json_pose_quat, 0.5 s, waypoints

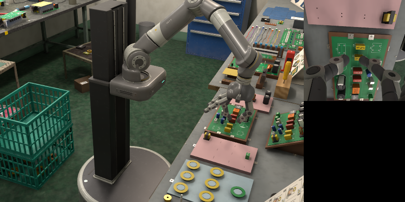R 588 -84 97, -5 0 -100, -100 -2 5, 21, tips 0 -23 176, 30 124 157, 0 21 178, -30 124 157. Base. Camera 777 -1397 881, -36 79 -49, 90 43 3
{"arm": {"position": [0.588, -0.084, 0.097], "rotation": [0.018, 0.715, -0.699, -0.017], "gripper": 0.021, "thumb": [0.000, -0.023, 0.176], "index": [0.030, 0.124, 0.157], "middle": [0.000, 0.021, 0.178], "ring": [-0.030, 0.124, 0.157]}, "base": [0.000, 0.000, 0.000]}

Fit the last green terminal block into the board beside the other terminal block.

{"arm": {"position": [0.680, -0.225, 0.078], "rotation": [0.016, 0.715, -0.699, -0.014], "index": [0.030, 0.125, 0.157], "ring": [-0.030, 0.124, 0.158]}}
